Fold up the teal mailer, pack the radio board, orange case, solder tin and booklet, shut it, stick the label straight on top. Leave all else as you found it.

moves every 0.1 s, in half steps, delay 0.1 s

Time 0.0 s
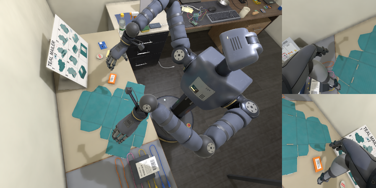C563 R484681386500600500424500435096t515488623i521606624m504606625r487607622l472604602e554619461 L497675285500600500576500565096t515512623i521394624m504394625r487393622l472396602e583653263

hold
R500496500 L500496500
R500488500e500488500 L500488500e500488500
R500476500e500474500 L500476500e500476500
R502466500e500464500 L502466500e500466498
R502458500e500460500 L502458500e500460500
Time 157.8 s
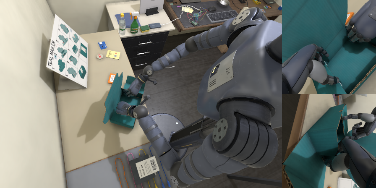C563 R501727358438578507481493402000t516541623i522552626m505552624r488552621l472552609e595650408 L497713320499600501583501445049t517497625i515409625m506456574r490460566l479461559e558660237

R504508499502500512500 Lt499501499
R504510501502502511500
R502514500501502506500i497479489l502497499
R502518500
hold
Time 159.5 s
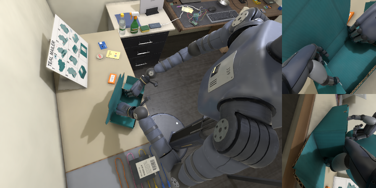C563 R501728357430571508481493402000t516541623i520552625m504552624r488552621l472553609e600654404 L497713318499600501583501445049t517497624i515409625m506456574r490460566l479461559e558660235

L491492470497506495500
L493490470497506495500
L493482470502506502500t500500501
L493478468507504509500
L491472466510500516500
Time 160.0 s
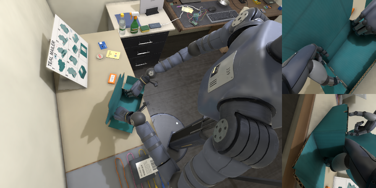C563 R501728357430571508481493402000t516541623i520552625m504552624r488552621l472553609e600654404 L495710309501600499580498440051t517499624i515409625m506456574r490460566l479461559e555656226

L491472466513496518500t499499500
L493474467515492521500
L491478466515488521500t499499499
L491482468513484518500t500499499
L491488468510482516500
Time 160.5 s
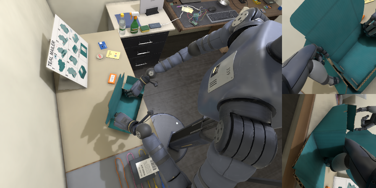C563 R501728357430571508481493402000t516541623i520552625m504552624r488552621l472553609e600654404 L493701299482598512582522447050t516498625i515409625m506456574r490460566l479461559e569651215

L491494468508482513500t499500500
L491498468504484511500
L499498465499498504500
L508496463494516497500t499501500i500499500
L513496457491532491500
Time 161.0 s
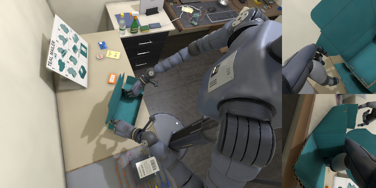C563 R501728357430571508481493402000t516541623i520552625m504552625r487552621l472553609e600654404 L492699291472595514585531457050t516497624i515409625m506456574r490460566l479461559e579649214

L519498454488542486500t500501500i500498500
L521496455488546486500t500501500
L521494457488546486500t500502500i500498500
L521494457486544484500i500499500
L519496458486540486500t500501500
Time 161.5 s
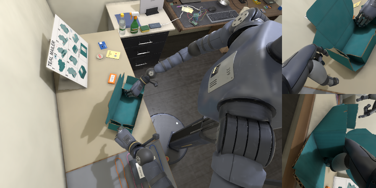C563 R501728357430571508481493402000t516541623i520552625m504552625r488552621l472553609e600654404 L499698277489599511562515423053t515499624i515407625m506456574r490460566l479461559e548615188

L508498473491524491500
L502500490
L500502500500502498500
hold
hold
